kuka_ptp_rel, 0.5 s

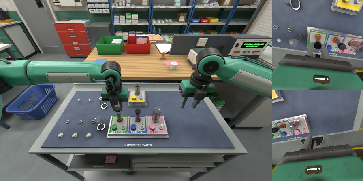R joints 88 55 -73 124 98 -103 71, 456 -232 204, -2 1 -100, -1 -100 -1, 42. L joints 100 34 -97 116 -84 85 -98, 486 93 147, 1 0 -100, -1 -100 0, 26. Torso joints 571. Base. Head 0 41. Camera 139 -1 569, 75 0 -66, 0 -100 0

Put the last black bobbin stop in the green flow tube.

L: PTP_REL {A1 -1.72, A2 -0.15, A3 -1.07, A4 0.01, A5 -2.18, A6 -1.20, A7 0.26}
L: GRIP(17.7)
